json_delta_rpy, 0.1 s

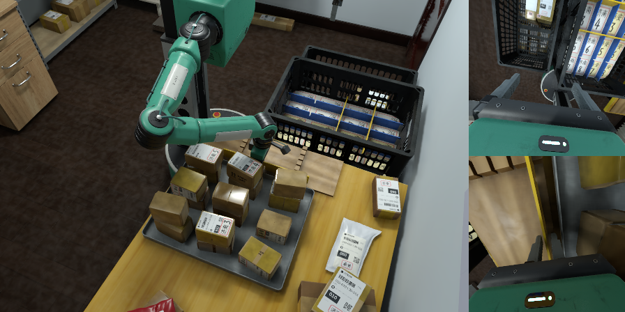R 392 -407 786, -1 0 -100, -1 -100 0, 18. L 465 284 1046, 0 1 -100, -1 -100 -1, 110. Base. Camera 628 -1222 1916, -24 57 -79, 92 38 0

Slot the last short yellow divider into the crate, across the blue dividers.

{"right": {"position": {"x": -0.1, "y": -0.6, "z": -0.1}, "grip": 0.00}}
